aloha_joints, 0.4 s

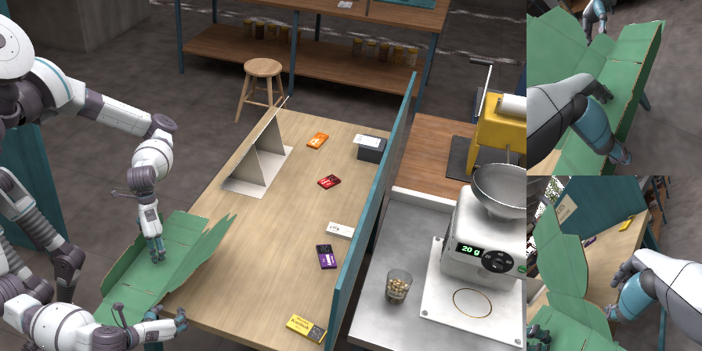R joints 51 20 1 77 78 -78 11, 781 -201 814, -26 86 -43, 97 21 -15, 41, tips 21 27 153, 29 89 155, 6 89 154. L joints 73 39 -63 121 47 -84 31, 568 35 821, -19 16 -97, -76 60 25, 119, tips 22 9 152, 30 -130 153, 6 -130 154. Torso joints 441. Base. Camera 1396 -1085 2135, -27 75 -60, 93 36 3
[1.272, 0.675, -1.100, 2.118, 0.821, -1.472, 0.547, 1.00, 0.022, 0.009, 0.152, 0.030, -0.130, 0.153, 0.006, -0.130, 0.154, 0.898, 0.347, 0.013, 1.340, 1.366, -1.368, 0.186, 0.35, 0.021, 0.027, 0.153, 0.029, 0.089, 0.155, 0.006, 0.089, 0.154, 0.441, 0.000, 0.000, 0.000]

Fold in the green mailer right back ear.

[1.276, 0.665, -1.107, 2.093, 0.842, -1.491, 0.542, 1.00, 0.022, 0.008, 0.152, 0.030, -0.130, 0.153, 0.004, -0.138, 0.154, 0.852, 0.328, -0.020, 1.418, 1.400, -1.427, 0.185, 0.35, 0.022, 0.027, 0.153, 0.029, 0.089, 0.155, 0.006, 0.089, 0.154, 0.440, 0.000, 0.000, 0.000]
